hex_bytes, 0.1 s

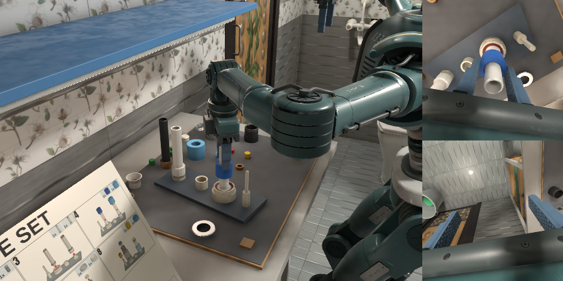R 372 236 1282, 0 100 0, -45 0 -89, 110. L 25 451 779, 0 100 0, 17 -1 -98, 40. Base. Camera 1427, -1 46 89, 100 1 0

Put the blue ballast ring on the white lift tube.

8008008008008008000007FD7FF879800800800A77800800800
